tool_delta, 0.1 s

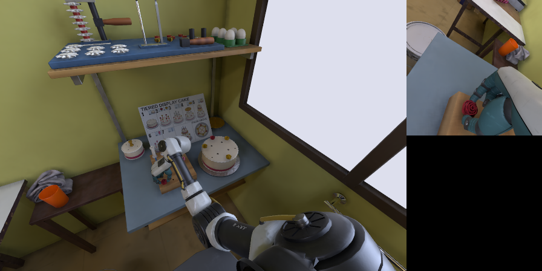R -191 633 407, 0 100 -1, -95 0 -30, 13, tips 15 26 124, 16 64 125, 6 44 71, -9 40 63, -21 40 57. Base. Head -32 40. Camera 699, 0 65 76, 100 0 0

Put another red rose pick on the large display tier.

R501500490500500500487t501514496i502487496m500500498r500500498l500500498 B500500500
